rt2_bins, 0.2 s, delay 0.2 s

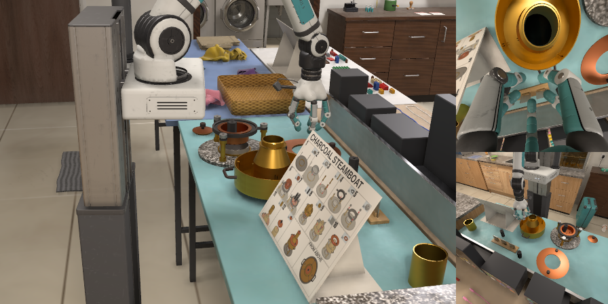R 483 196 235, 0 1 -100, 91 42 0, 45, tips 0 -31 146, 29 -10 147, 18 24 146, -18 24 147, -29 -9 146. Base. Camera 136 -1436 847, 6 92 -39, 100 -6 2

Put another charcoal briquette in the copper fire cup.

0 163 147 114 128 128 128 182 128 128 128 128 128 128 128 128 128 128 128 128 128 128 128 128 128 128
